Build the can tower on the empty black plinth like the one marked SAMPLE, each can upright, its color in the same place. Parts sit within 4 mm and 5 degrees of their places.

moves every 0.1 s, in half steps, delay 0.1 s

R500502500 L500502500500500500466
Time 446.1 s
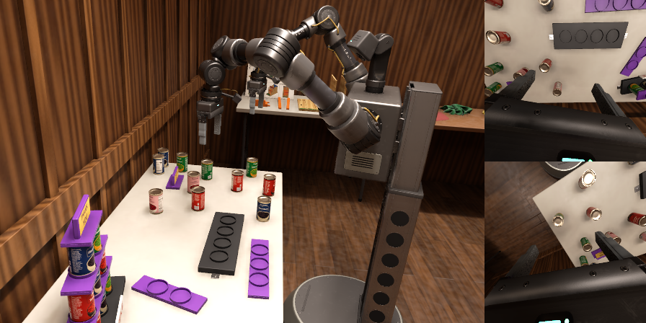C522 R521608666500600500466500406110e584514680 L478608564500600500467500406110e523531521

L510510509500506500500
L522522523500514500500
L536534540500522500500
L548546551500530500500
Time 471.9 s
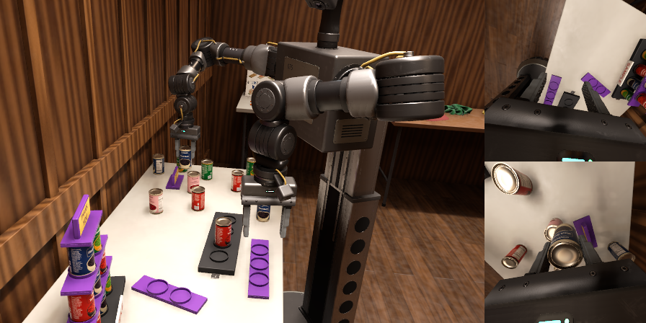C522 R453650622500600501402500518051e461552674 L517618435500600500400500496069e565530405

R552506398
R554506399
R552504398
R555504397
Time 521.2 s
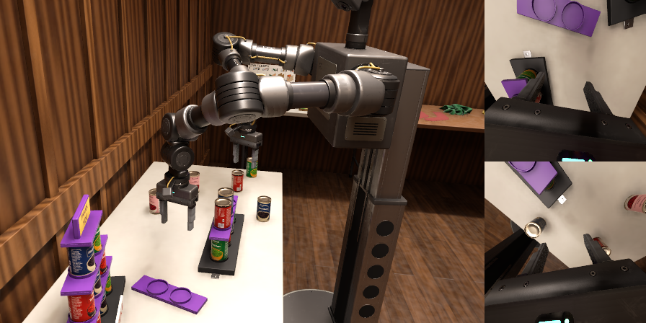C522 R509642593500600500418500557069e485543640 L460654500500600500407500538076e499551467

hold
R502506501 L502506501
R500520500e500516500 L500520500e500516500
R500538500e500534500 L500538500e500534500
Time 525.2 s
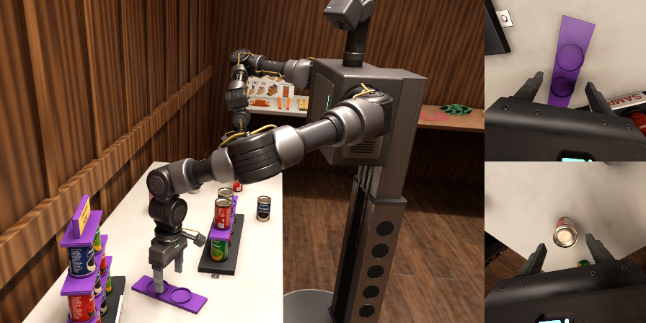C522 R505664637500600500418500557076e503563689 L459678468500600500459500409082e509579450

hold
R499522498
R497542497
R497558497
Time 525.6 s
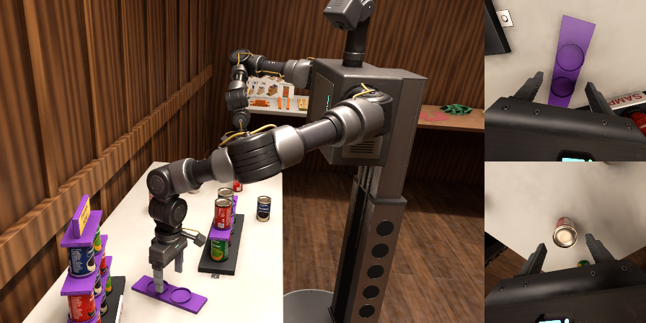C522 R505666637500600500418500557076e502566688 L459678468500600500459500409082e509579450

R498560499e504558499
R500554500500502500500e507554504
R501538502500504500460
R500522500500500500460 L500500500
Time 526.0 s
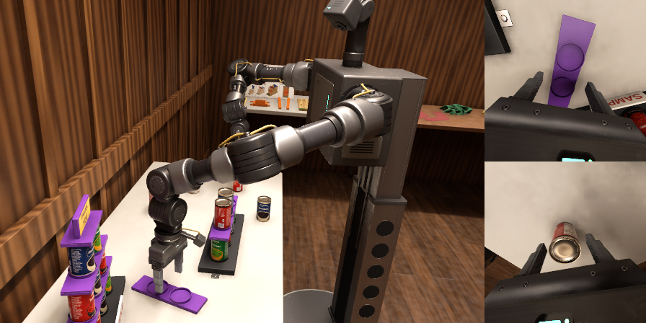C522 R504677636500600500418500557076e503575688 L459678468500600500459500409082e509579450

R502510501500496500460
R501504498500496500460
R500502500500500500460
R500502500500500500490
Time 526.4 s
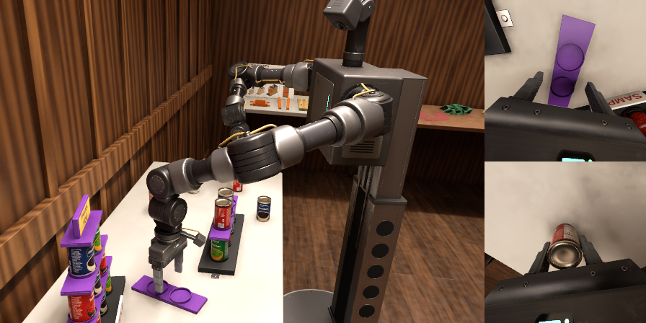C522 R504679636501600500417500556051e503576687 L459677468500600500459500409082e509579450

R501500498500500500490
R499484487500500500490
R496464470
R492448440
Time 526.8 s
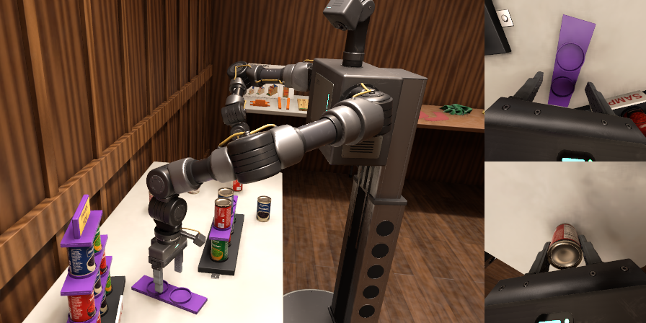C522 R504675634500600500417500556051e501574686 L459677468500600500459500409082e509579450

R491444414
R489444401
R487444399e450454400
R489446399e459452397
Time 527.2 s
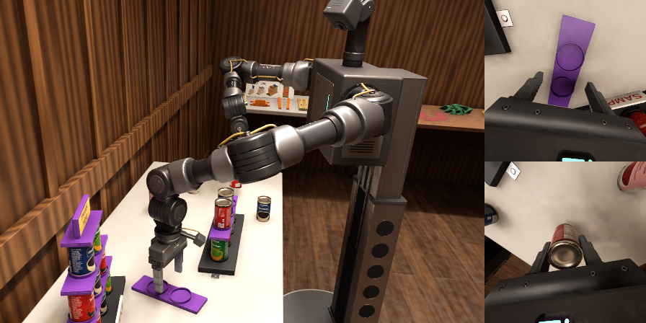C522 R502664615501600500417500556051e491567668 L459678468500600500459500409082e509579450

R489446399e467452399
R490446397e475454399
R490450397e482460403
R487450394e488460405
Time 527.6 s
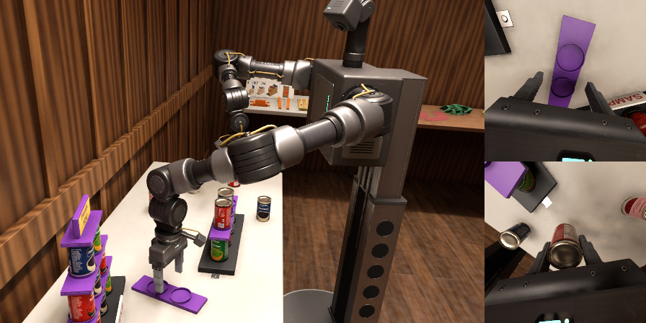C522 R500653595500600501417500556051e486558647 L459677468500600500459500409082e509579450

R489458395e495462403
R489462393e501456396
R488470390e508454392
R486482388e512470393
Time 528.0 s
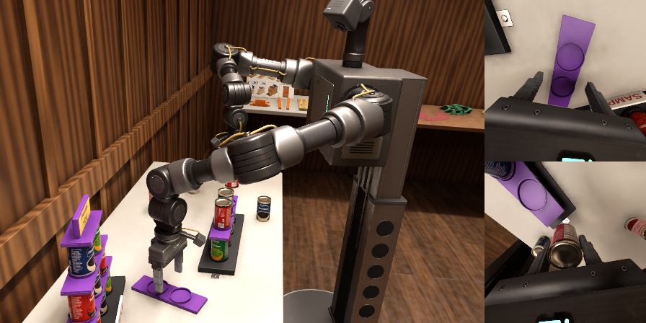C522 R498645573501600501417500556051e486549625 L459677468500600500459500409082e509579450

R487498392e514496402
R490512412e512510420
R493520438
R496518470
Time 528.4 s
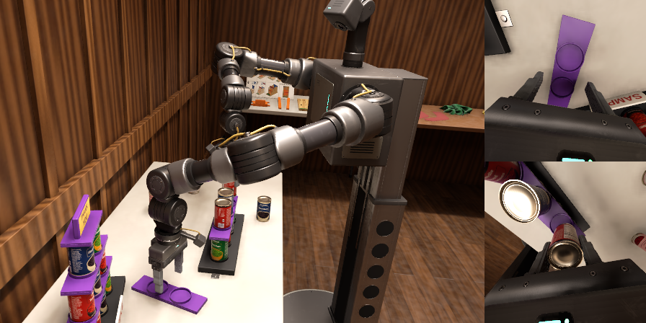C522 R496646554501600501417500556051e489550608 L459678468500600500459500409082e509579450

R500512492
hold
hold
R499502502
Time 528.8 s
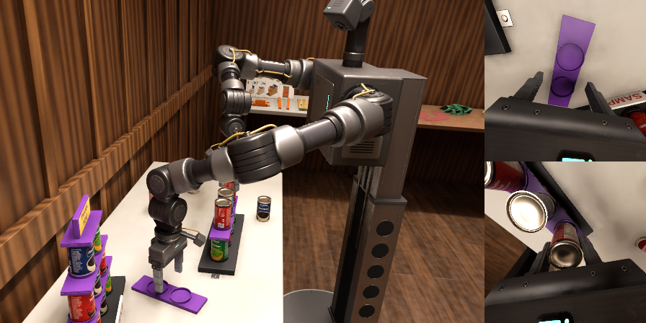C522 R496647553501600500417500556051e489552607 L459677468500600500459500409082e509579450

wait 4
R502500501
hold
hold
hold
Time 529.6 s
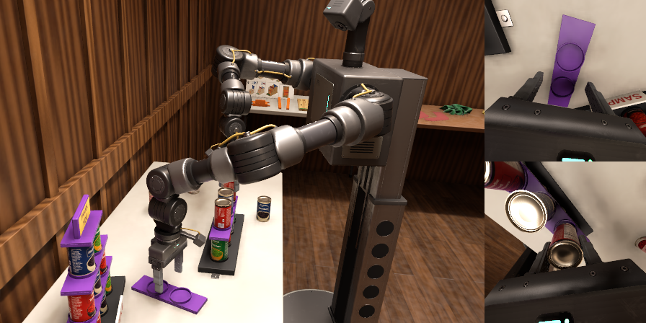C522 R496647553501600500417500556051e489552607 L459677468500600500459500409082e509579450

R499506502 L500526500
R499514502 L498550499
R499520502 L500560500500498500500
R500522500 L498548499500496500460
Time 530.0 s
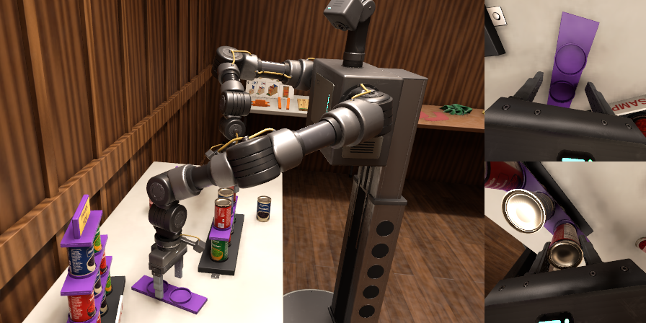C522 R496650553501600500417500556051e489553607 L459685468500600500459500409082e509584453

R500516500 L500528500500498500460
L500512500499504502460
L500502500499504502460
L502502501500502500460
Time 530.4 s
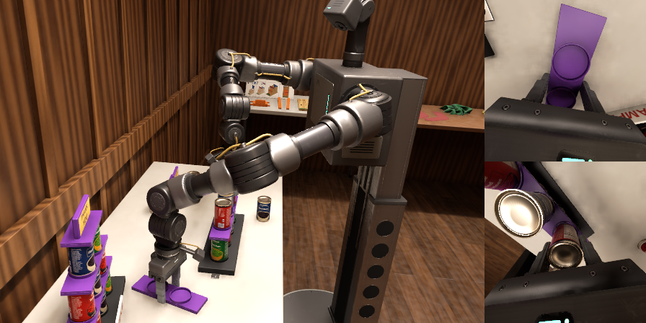C522 R496651553500600500417500556051e489555607 L459689468500600500459500409059e508587454

L500502500500500500490
L500502500500500500490
L500502500500500500490
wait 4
R500502500500500500518 L501478502
L503450505500502500500e504458480
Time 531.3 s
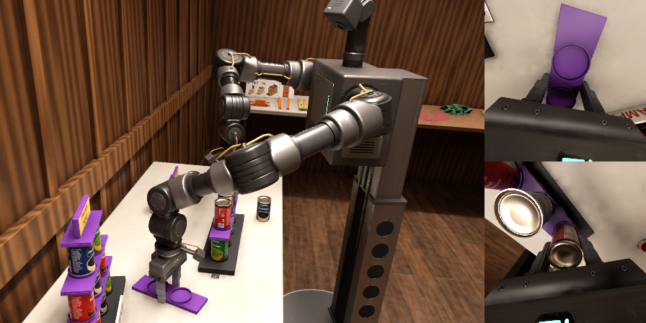C522 R496651553501600500417500556051e489555607 L459687468500600500458500409059e509586453

L507424512500512500500e503442474
R502496501 L514414523500524500500e503438474
R502468501 L519408537500532500500e504436478
R501438504 L523410544501536498500e501436488
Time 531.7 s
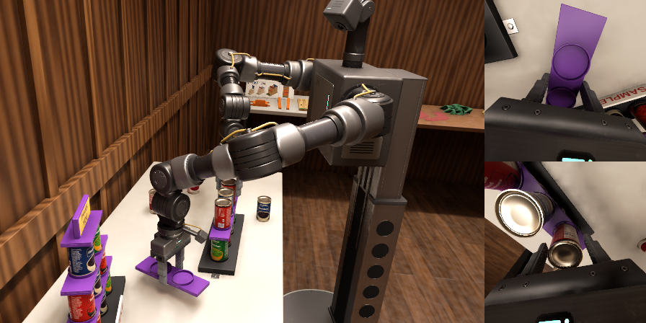C522 R496649553501600501417500556069e489553607 L461671472499600500446499416059e510574448

R505422524 L529414552501538498500e500438494
R514430554500498500507 L532420555501538498500e501442498
R518462582 L532422561500538500500e498432506
R523500602500496500500 L532426563500538500500e494436515
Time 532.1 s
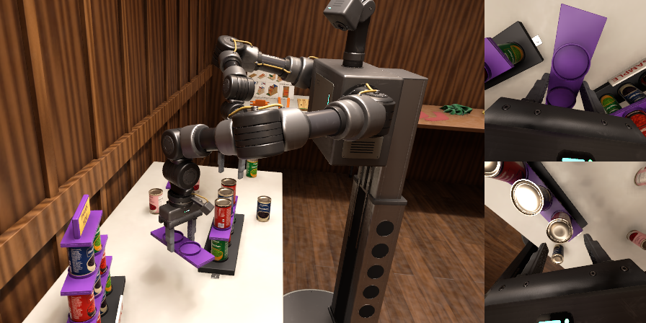C522 R498636562500600500417500556076e488543618 L467654483499600500426500433059e510561447

R522522612 L533428568501538498500e491430523
R524528611500496500500 L536434571501538498500e492426527
R525532609 L542444572501538498500e490442535
R525528609500496500500 L542446577500538500500e490450535
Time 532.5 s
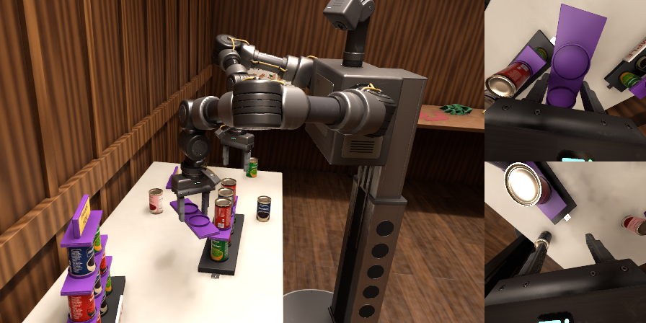C522 R502640585500600500416500554076e487545637 L474640497500600500411500455059e508548453

R525530609 L545458582500538500500
R525530609502496499500 L546470586500538500500
R524530611502496499500 L547486589501538498500
R523530609e529524608 L547498590501538498500
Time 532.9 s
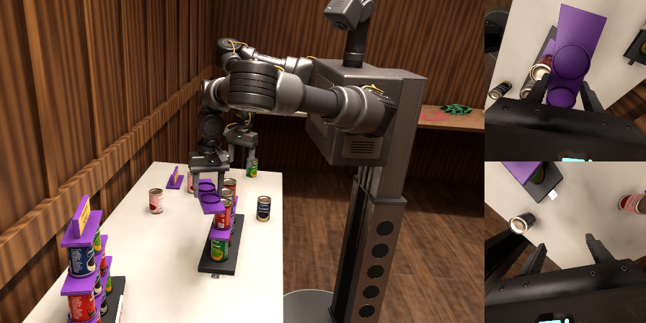C522 R507646607500600500414500551076e489550658 L483633514500600500402500481059e504542462

R525530609500496500500e540524614 L549508591500538500500
R525530609e550524614 L547512589500536500500
R525530609500496500500e563528620 L540518570500528500500
R523528609e576526620 L527522549501520498500
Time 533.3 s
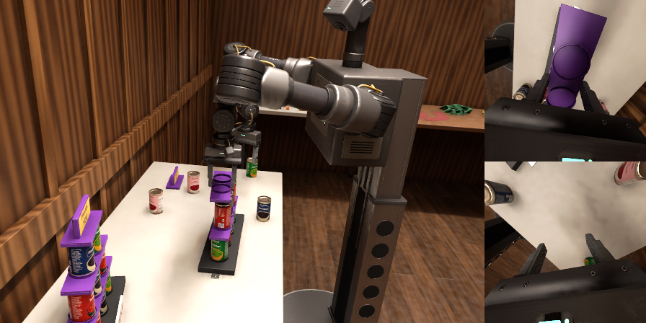C522 R512652630500600500413500549076e499556682 L492635532500600500400500505059e499542476

R523528609500496500500e590526615 L514520525
R525528609 L504514507502504501500
R525530609502496501500 L500508500
R525530609 L501504498500500500500
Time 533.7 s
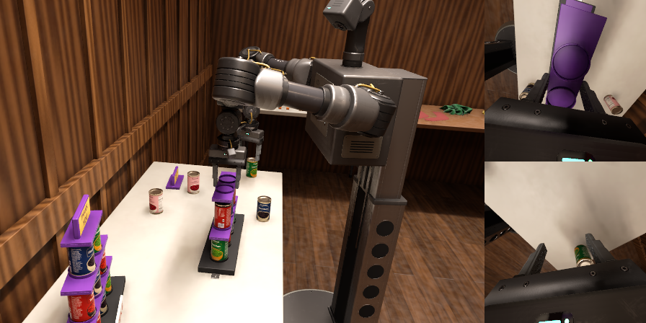C522 R516657652500600500412500547076e520562706 L494638535500600500400500510059e497545479

R523528607500496500500
R523526600
R518522582500498500500
R513518562502498501500
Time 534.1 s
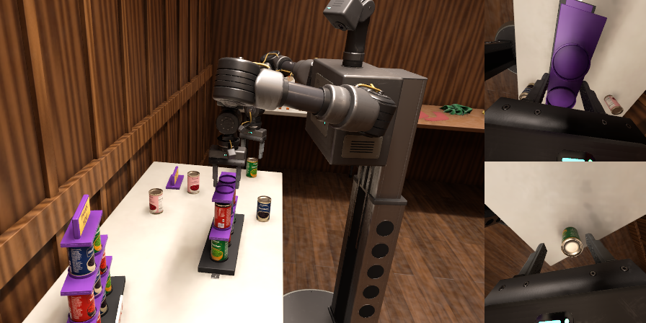C522 R520662672500600499411501546076e544566721 L494638535500600500400500510059e497545479

R507510533
L500502500
L500502500
hold
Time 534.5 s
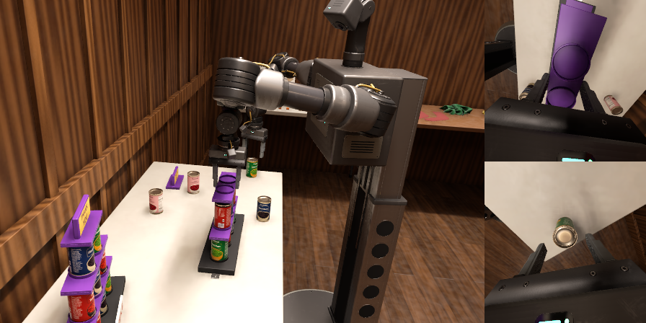C522 R521663676500600500411500545076e549567722 L494638535500600500400500509059e497545479

R500502500
R500512500 L500506500
R498530499 L501512498
R498548499 L501520498
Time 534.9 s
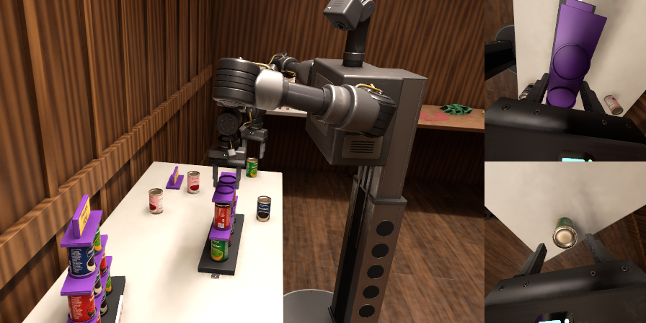C522 R521666676500600500411500545076e548567722 L494638535500600500400500510059e497545479

R500560500e486528492 L501524498
R500558500 L500520500
R500546500500504500500
R500530500500504500460
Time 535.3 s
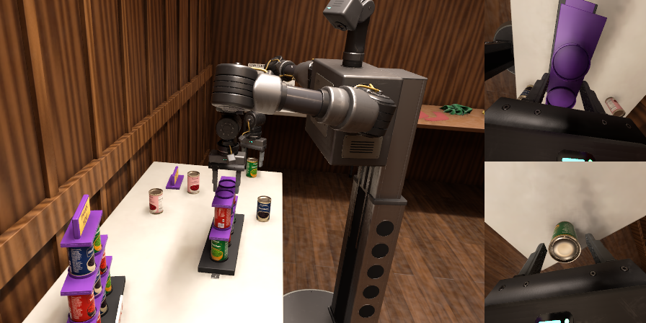C522 R521677676500600500411500546076e545572721 L494642535500600500400500510059e497548480

R500516500500498500460
R500506500500496500460
R500502500499498502460
R500500500499500502460
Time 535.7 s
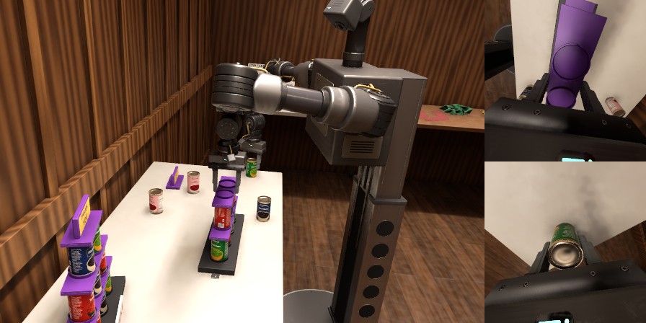C522 R521679676500600500411500545052e544573720 L494642535500600500400500510059e497548480

R500500500500500500490
R501500498500500500490
R501502498500500500490
hold
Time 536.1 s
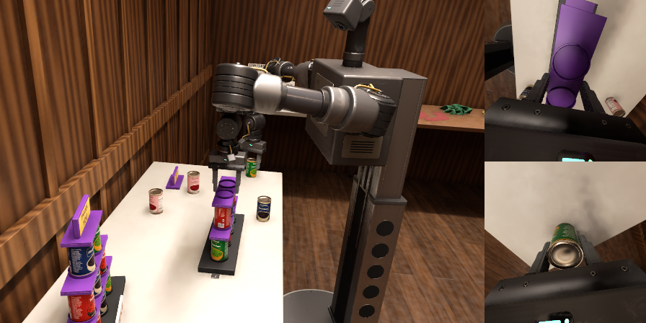C522 R521679676500600500411500545052e544573720 L494642535500600500400500510059e497548480

hold
hold
R498482487 L501504498500500500517
R494464469500498500500
R487452442
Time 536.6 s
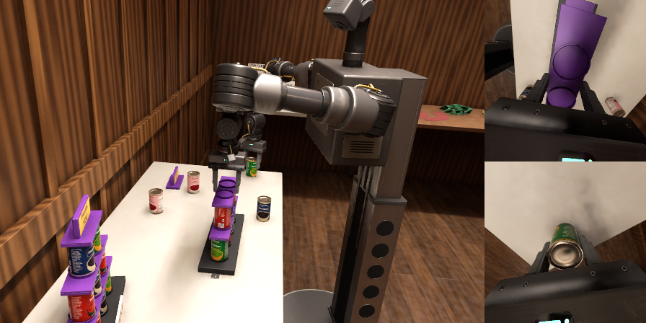C522 R521675674500600500410500545052e543572720 L494642535500600500400500510068e497548479

R481450420 L499498498
R480448405500498500500e397478445 L493472494
R478448402500496500500 L485448485
R480450403 L465448463
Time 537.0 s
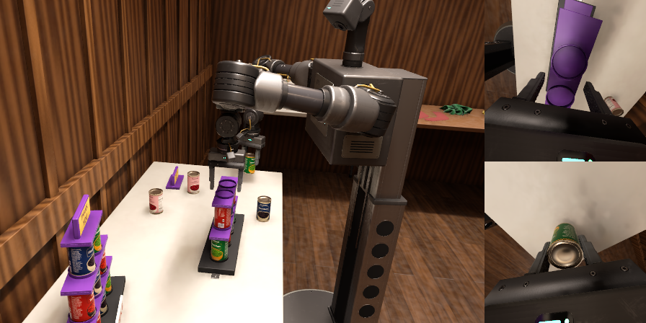C522 R517664656500600500410500543052e524569710 L492636533500600500400500509076e498544478

R481450401501496498500 L442462440e525466451
R479452398 L426480423
R477452398500498500500e408450394 L421494419
R479450400500498500500e419430385 L421504421
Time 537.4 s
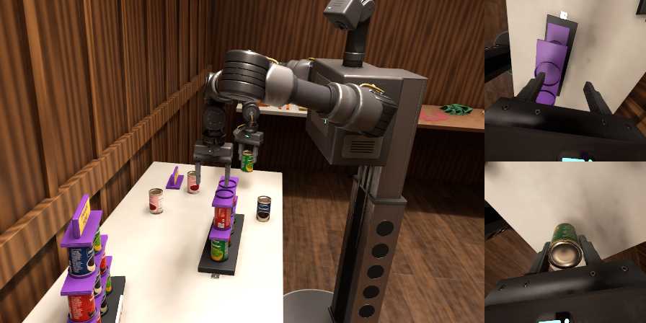C522 R513654636500600500409500541052e504561690 L479631520500600500400500510076e502540468

R480450403500496500500e433424385 L423506422
R480450403e449434394 L423508422
R481452401e461444395 L423508422
R479452400500498500500e470446402 L424508424
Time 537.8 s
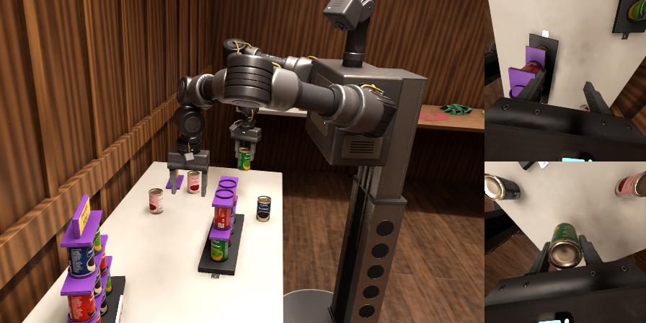C522 R509644616500600501408500540052e492548667 L463632503501600500400501510076e504541463

R479452400500496500500e479450407 L429508430
R479452400498496499500e489454409 L440508441
R481456401e494456413 L456506458
R479460398498498501500 L478504477
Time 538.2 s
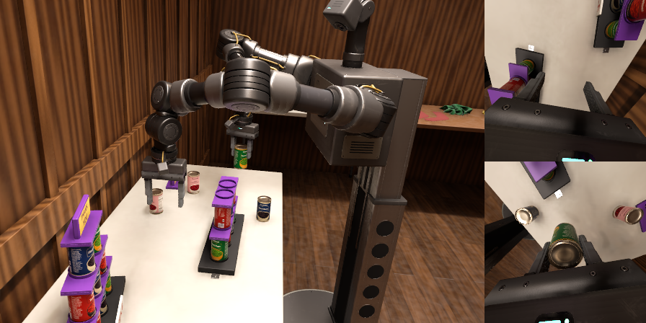C522 R505634595501600501407500538052e489538647 L451633491501600501400500510076e503543464

R479462398499496502500
R478464396
R478470394500496500500
R479476392
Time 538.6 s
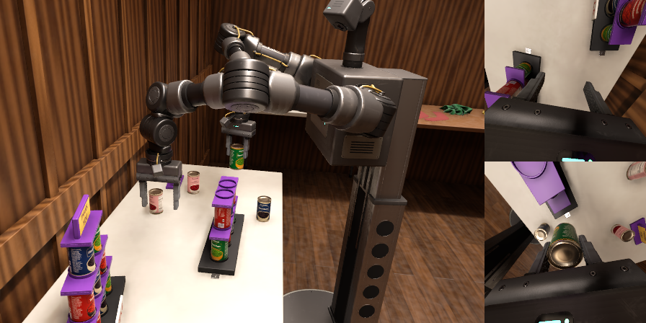C522 R501627574500600501406500535052e490534628 L450633490500600500400500510076e503544465

R477480393
R476484395498498501500
R479488398498496501500
R484498416
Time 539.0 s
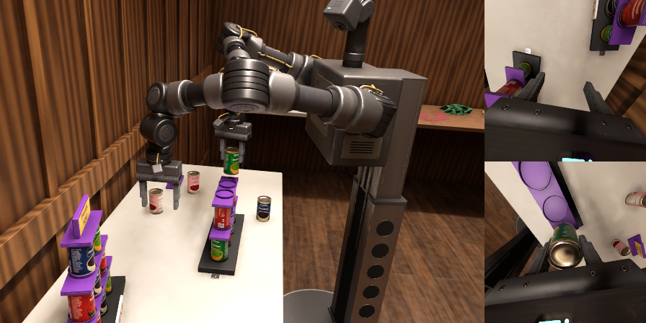C522 R496623552500600500406500534052e493533610 L450633490500600500400500510076e503544465

R488508440
R494512471
R496510493 L499500502
R499506502500500500500
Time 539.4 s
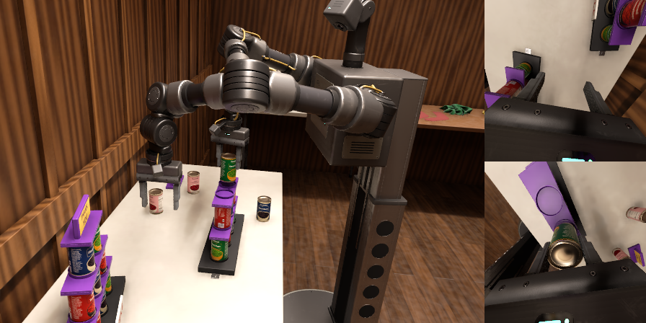C522 R495625544500600500406500533052e495535602 L450633489500600500400500510076e503544465

hold
hold
hold
R499508502
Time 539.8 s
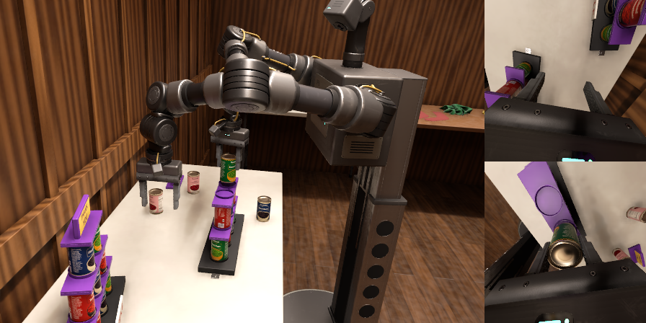C522 R495625544500600500406500533052e495535602 L450633490500600500400500510076e503544465

R499516504
R501524502e499506496
R502524501
hold
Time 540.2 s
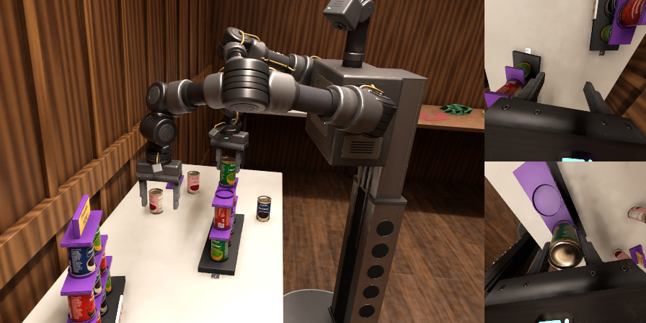C522 R495629544500600500406500533052e494537601 L450633490500600500400500510076e503543465

R500506500
hold
hold
R499504502500500500517
hold
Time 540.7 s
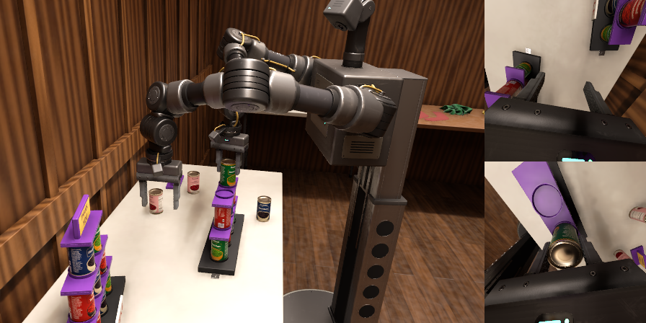C522 R495629544500600500406500533052e494537601 L450633490500600500400500510076e503543465

hold
hold
hold
hold
R500484500
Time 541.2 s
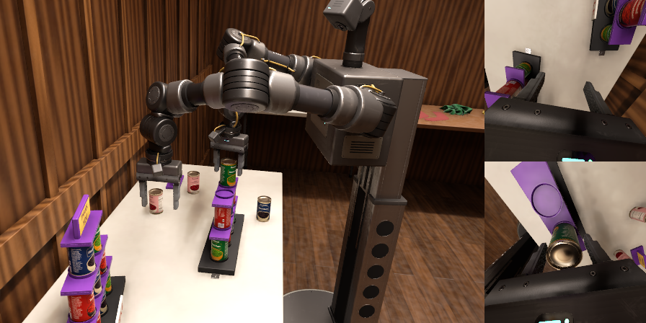C522 R495630544500600500406500533069e494537601 L450633490500600500400500510076e503543465

R500452500
R499422504 L509498511
R497404510500498500500 L525490528
R485424531500496500467e517436534 L546482549
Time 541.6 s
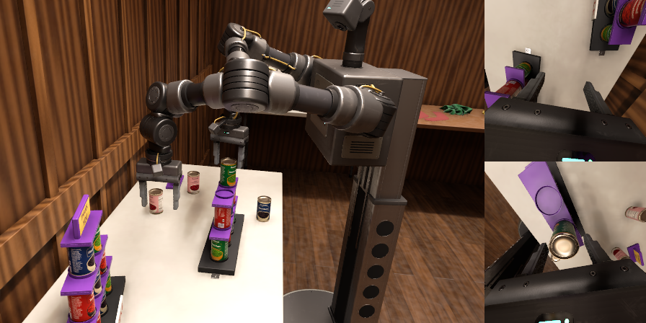C522 R494618545500600500406500533069e497528604 L451633491500600500400500510076e503543464

R467470563500494500500e500462558 L562474566
R454520587500494500500 L571470579
R448546593500492500500 L573468586e505468512
R449556589500492500500 L575468586e505452526
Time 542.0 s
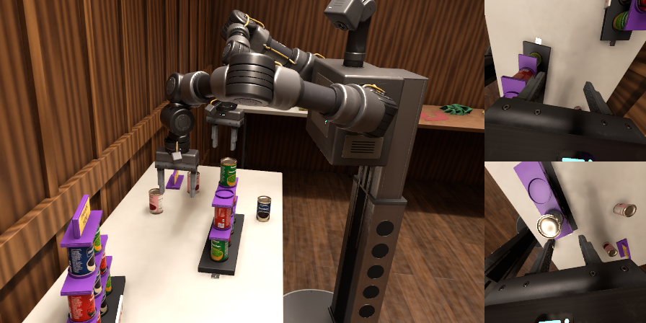C522 R488614557500600500404500529037e494525618 L464627504499600500400499509076e505538464

R452556588500492500500 L578468585e505450535
R454556587500492500500 L581468581e502458538
R454556587500492500500 L580468583
R452556586500492500500 L578468585
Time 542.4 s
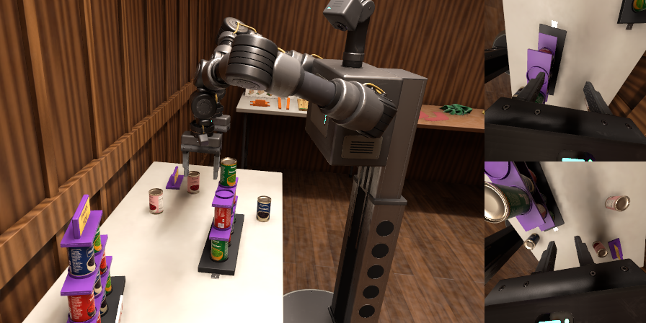C522 R477625575500600500403500523036e490532632 L479620521499600500400499509076e505529471

R452558586500492500500 L578470585
R452556586502494501500 L578476585
R452556586502494501500 L580482585
R452556586499492502500 L581490588
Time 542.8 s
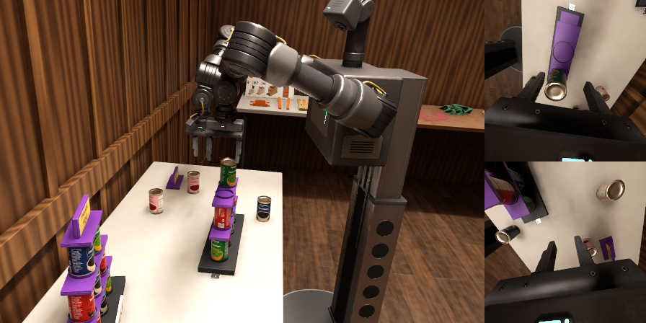C522 R467636593501600501402501518036e489540644 L494614539499600500400499509076e503524483

R452556586499492502500 L581500588e493486590
R452556588499492502500 L579516587e493494596
R452556586500492500500e501546546 L578530585
R452556586500492500500e502554544 L575546580
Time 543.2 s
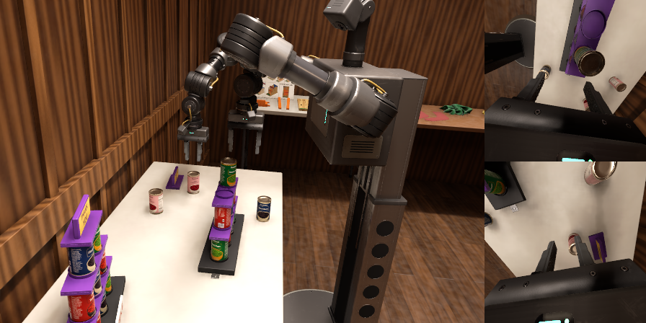C522 R457647610500600500401500513036e489548654 L510615556500600500400500509076e502523503

R453554584500492500500e503558540 L568558574
R452556586500492500500e503552532 L562572566
R452556586499492502500e505556526 L554584557
R453554584501492502500e503552518 L543596546e492588579
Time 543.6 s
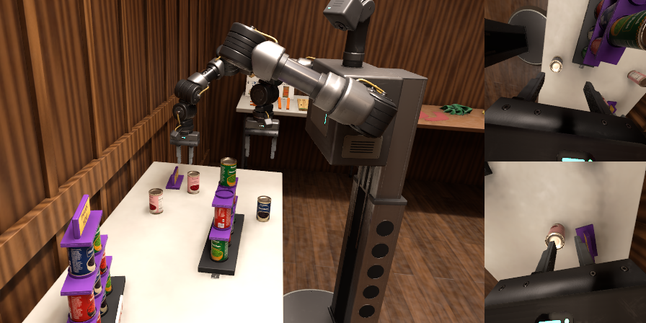C522 R447659628501600500400501507036e489559661 L524627571500600500400500509076e500533524

R453554582502494501500 L530608532e491602562
R459546571500494500500 L516612517
R468538555500494500500 L507614504
R479524536 L502600501
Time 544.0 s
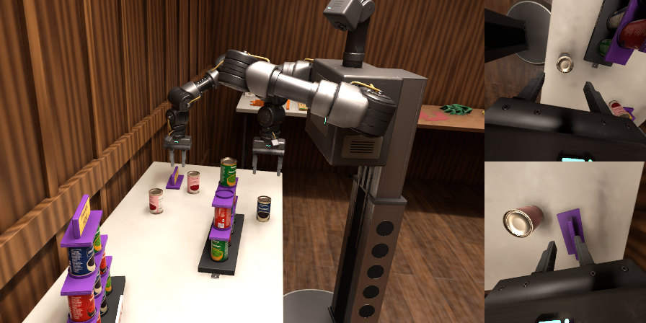C522 R438669644501600500400501502036e489568661 L529649577500600500400500509076e498554534

R491512516 L502580501
L501552498e496550499
L501526498e497528497
Le499510498
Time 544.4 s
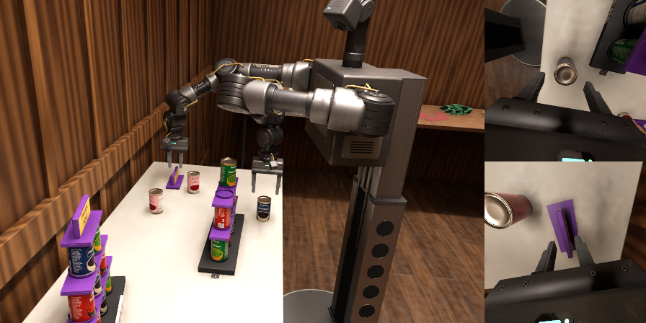C522 R436671647501600500400501501036e489570660 L530663577500600500400500510076e498565535

hold
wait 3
R501502498
hold
hold
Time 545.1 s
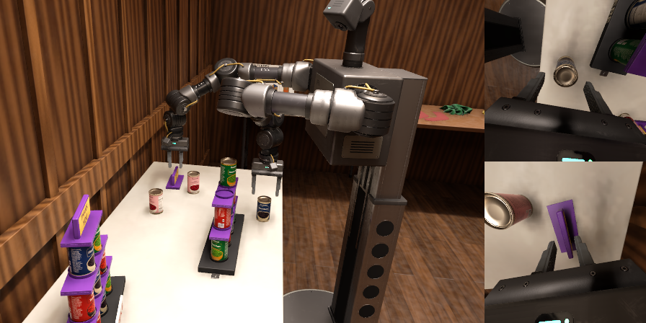C522 R437671647501600500400501501036e489570660 L529663577500600500400500510076e498566534

hold
L498520499
L498542499
L501558498e502562494
L500560500e503570490
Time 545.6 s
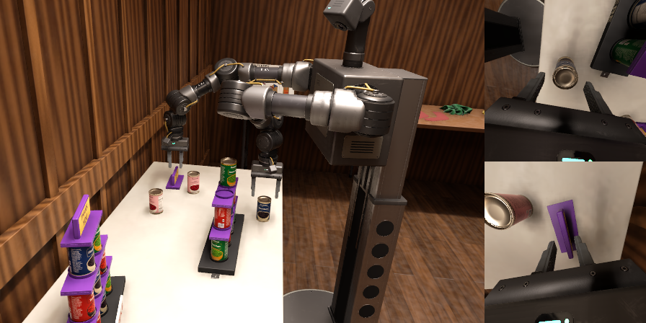C522 R437671647501600500400501501036e489570660 L529669577500600500400500510076e498572534

L501552498500498500500e505560491
L501538498499496502460e504532499
L500524500499500502460e503514503
L502512501500504500460e501504502
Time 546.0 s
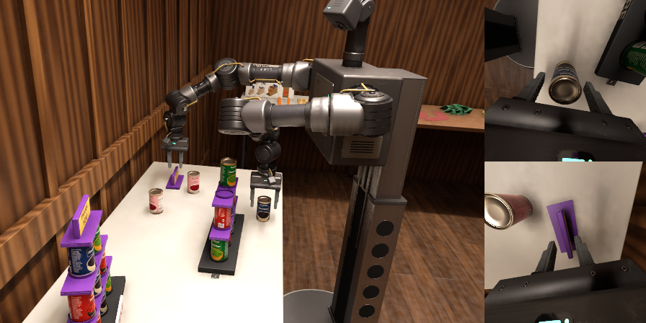C522 R436671647501600500400501501036e489570660 L529678577500600500400500508076e499581534

L500504500e499500498
L500502500500502500460
L500502500500500500460
L501498498500500500490
